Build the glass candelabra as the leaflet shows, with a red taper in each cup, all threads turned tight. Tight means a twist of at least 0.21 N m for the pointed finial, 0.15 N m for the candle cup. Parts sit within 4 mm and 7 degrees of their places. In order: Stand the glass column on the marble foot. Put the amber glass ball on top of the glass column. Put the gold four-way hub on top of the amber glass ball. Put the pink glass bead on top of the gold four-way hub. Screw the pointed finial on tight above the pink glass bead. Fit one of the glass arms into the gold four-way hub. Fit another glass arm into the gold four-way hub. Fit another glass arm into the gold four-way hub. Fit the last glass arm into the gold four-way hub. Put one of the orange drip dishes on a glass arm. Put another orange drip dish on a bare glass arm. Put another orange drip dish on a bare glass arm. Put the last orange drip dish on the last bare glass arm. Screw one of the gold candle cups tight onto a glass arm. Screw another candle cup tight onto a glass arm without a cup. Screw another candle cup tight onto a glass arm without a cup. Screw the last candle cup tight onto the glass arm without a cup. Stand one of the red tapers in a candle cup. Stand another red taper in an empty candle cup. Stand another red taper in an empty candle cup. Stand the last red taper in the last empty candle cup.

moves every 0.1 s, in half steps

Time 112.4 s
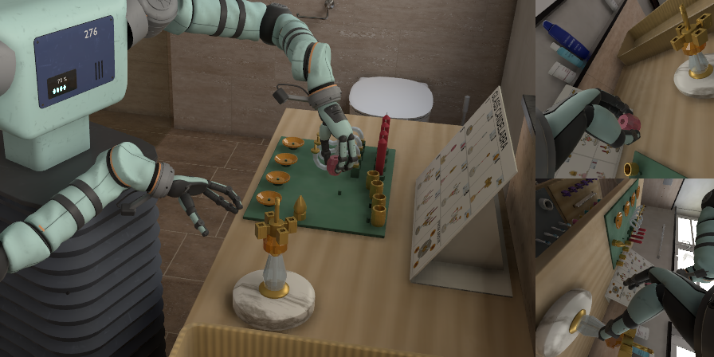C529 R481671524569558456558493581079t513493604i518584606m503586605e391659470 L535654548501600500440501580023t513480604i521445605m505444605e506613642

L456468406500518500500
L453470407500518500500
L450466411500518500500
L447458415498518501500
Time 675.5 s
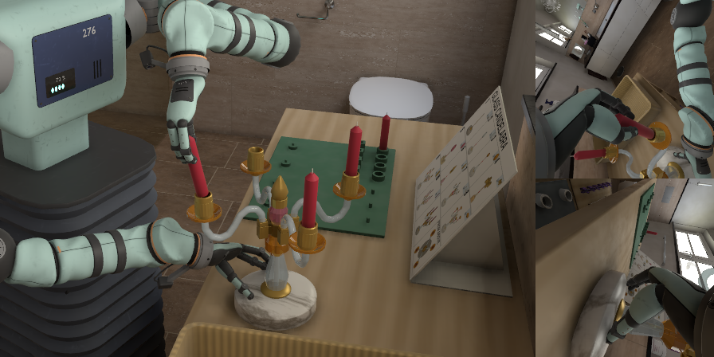C529 R499695509575558468545492589078t503495604i513587604m503584606e398651464 L472622493518598504511494599012t512474604i520451605m505448605e506601571

L505498502497500508500
L511500503497500511500
L512502505496500513500
L512504505496500513500
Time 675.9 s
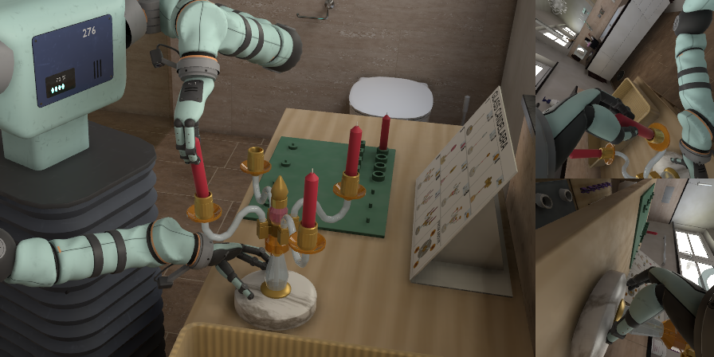C529 R499695509575558468545492589078t503495604i513587604m503584606e398651464 L473622494510600501512498599012t512474604i520452605m505448605e507605574

L512504505497500511500
L511504503496500509500
L508504503497500508500
L504506503e499518503
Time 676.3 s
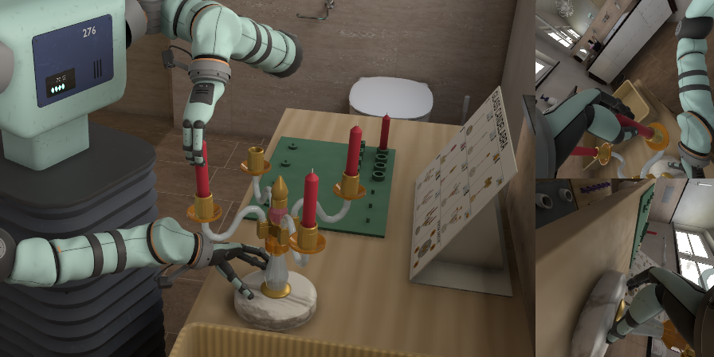C529 R499695509575558468545492589078t503495604i513587604m503584606e398651464 L475624494503600499512500599012t512474604i520452605m505448605e508609578

L500508500
L500506500
L500504500
L500506500
